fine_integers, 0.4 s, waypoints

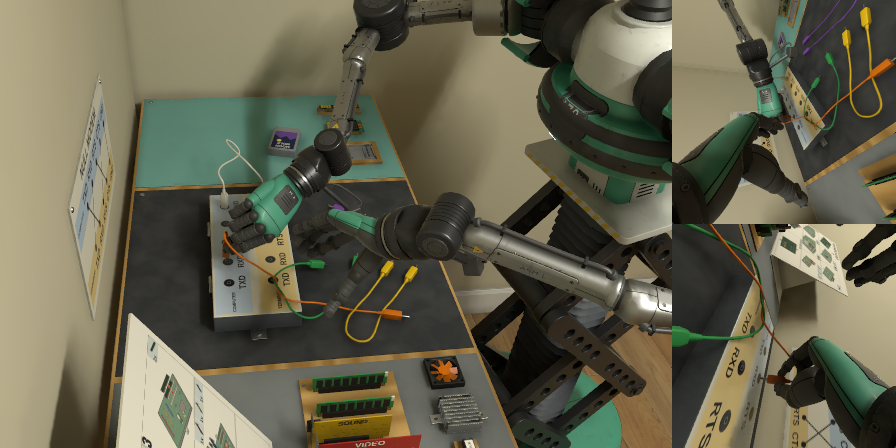R 641 -100 897, 72 -29 -63, 48 86 16, 0, tips 14 36 124, 17 58 125, 7 45 63, -10 43 56, -22 43 50. L 568 101 981, 64 -8 -76, 12 99 0, 96, tips 15 12 123, 21 -106 124, 4 -106 125, -13 -107 122, -28 -104 102. Base. Camera 842 734 1629, -33 -71 -63, -93 37 7
64096,-9990,89674,6519,21519,-977,45,1425,3592,12372,1689,5751,12479,651,4524,6261,-1045,4341,5555,-2225,4257,5001,56752,10054,98136,1499,24354,-580,9600,1508,1202,12308,2107,-10568,12423,399,-10622,12529,-1252,-10690,12155,-2810,-10442,10219,0,0,0

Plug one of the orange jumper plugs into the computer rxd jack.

64087,-9946,89075,6497,21506,-981,0,1680,5107,11864,1887,4255,11979,646,4530,6197,-1066,4287,5581,-2161,4209,5034,56749,10046,98138,1499,24352,-585,9600,1508,1201,12308,2107,-10568,12423,399,-10621,12530,-1252,-10689,12154,-2810,-10442,10219,-3,-2,-2
